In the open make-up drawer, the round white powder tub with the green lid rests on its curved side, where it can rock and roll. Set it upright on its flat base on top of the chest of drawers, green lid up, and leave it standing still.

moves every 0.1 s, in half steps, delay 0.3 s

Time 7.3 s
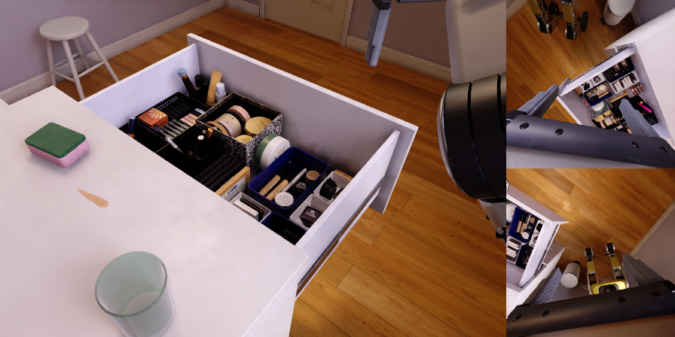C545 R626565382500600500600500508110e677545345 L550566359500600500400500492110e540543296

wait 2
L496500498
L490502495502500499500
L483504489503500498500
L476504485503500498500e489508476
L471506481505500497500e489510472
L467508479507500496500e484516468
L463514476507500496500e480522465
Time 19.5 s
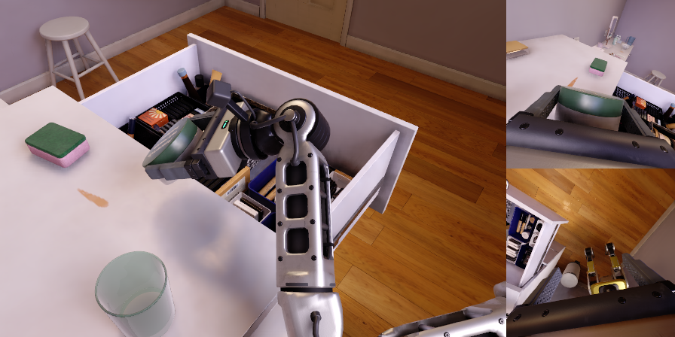C545 R626565382500600500600500508110e677545345 L462600352410536525527500596099e516613275

L483524466501498502500
L489520476
L494512487
hold
hold
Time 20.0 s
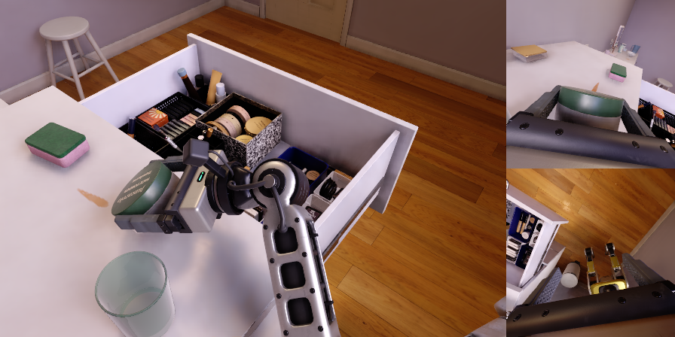C545 R626565382500600500600500508110e677545345 L453607337408530523524500597099e522624264

hold
L501502502
L500508500
L500510500
L500510500
L502510499
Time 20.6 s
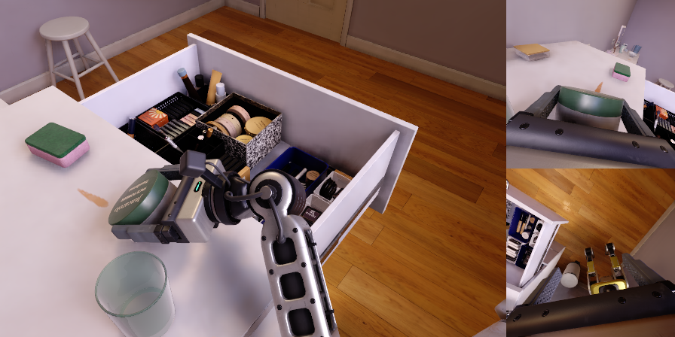C545 R626565382500600500600500508110e677545345 L453609336407530523524500597099e523625262

L502512499
L500516500
L500500500499500498500
hold
hold
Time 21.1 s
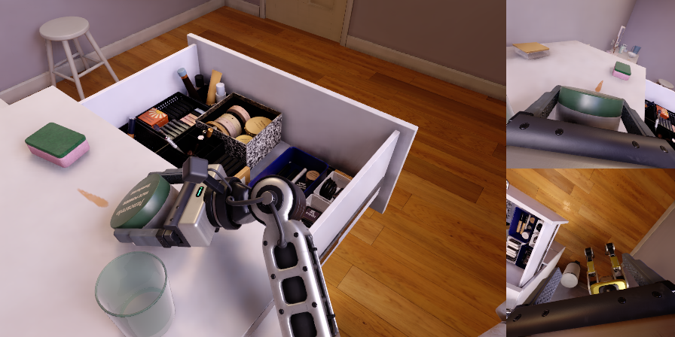C545 R626565382500600500600500508110e677545345 L453610336407529523524500597099e524625261

hold
hold
hold
L503504498499500496509
L508508497
L514514496498500494500
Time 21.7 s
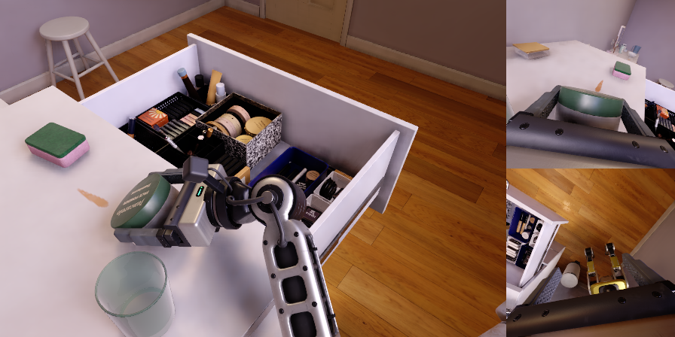C545 R626565382500600500600500508110e677545345 L453610336407529523524500597099e524625261

L517518496497500492500
L517518496497500492500
L515518497499500491500
L513518498499500491500
L511516498497500492500e503508501
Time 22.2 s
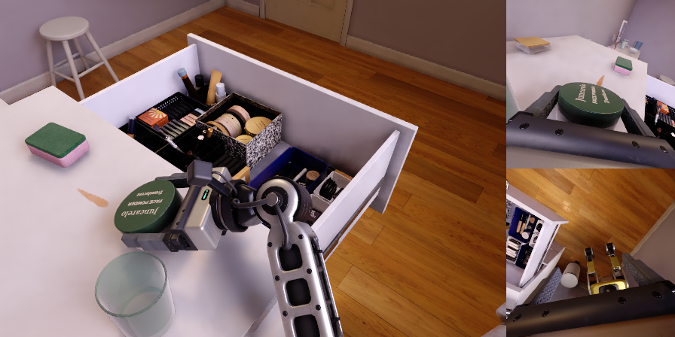C545 R626565382500600500600500508110e677545345 L456613335409534523524500597099e524625260

L508514497498500494500
L508512497499500496500
hold
L500510500
hold
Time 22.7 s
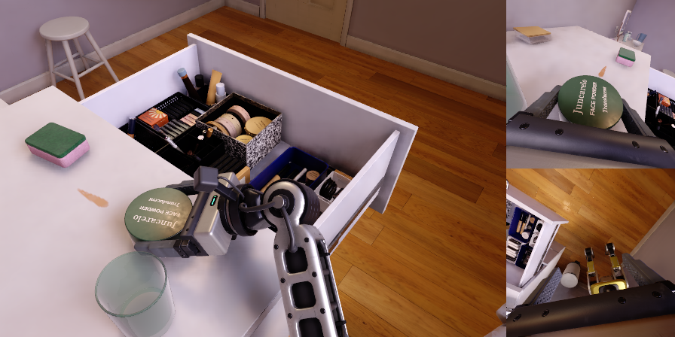C545 R626565382500600500600500508110e677544345 L459617334411539522524500597099e525627259

hold
L500500500500500500500
hold
hold
hold
L498500501500500500514
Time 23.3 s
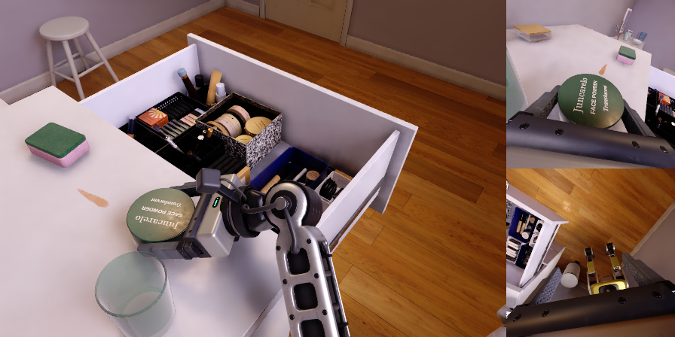C545 R626565382500600500600500508110e678544345 L460617334411540522524500597099e525627259

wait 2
L500500500
hold
L508498497
L518496495501500497500
L531484492
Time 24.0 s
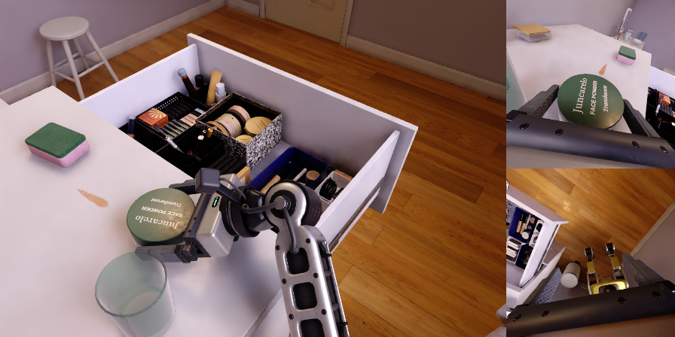C545 R626565382500600500600500508110e677544345 L460617334411540522524500597110e525626259

L540472488499498498500e500502500
L549462487e497500507
L554452488e493494507
L553448487e490490511
L547452488e488490515
